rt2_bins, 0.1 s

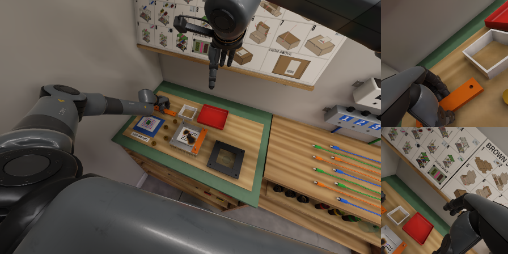R 502 49 454, 0 0 -100, 100 0 0, 96, tips 17 -13 122, 29 106 123, 6 107 125, -18 107 121. L 648 344 26, -1 -1 -100, -99 13 1, 26, tips 16 -24 124, 25 -67 125, 6 -67 124, -13 -42 57. Base. Head 16 56. Camera 118 20 712, 54 15 -83, 28 -96 0

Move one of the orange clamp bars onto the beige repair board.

0 128 128 128 128 128 128 0 128 128 128 128 128 128 128 128 128 128 128 128 128 128 129 128 128 128 219 128 135 130 128 124 129 128 124 129 128 128 128 128 128 128 128 128
